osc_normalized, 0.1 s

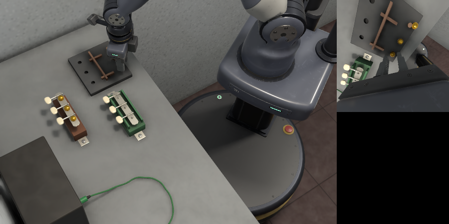R 247 -362 48, 0 0 -100, -96 -30 0, 25. Camera 904 104 1116, -46 -22 -86, -48 88 4

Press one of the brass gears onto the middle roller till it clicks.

[0.001, -0.002, -0.020, 0.000, 0.000, 0.000, 0.54]
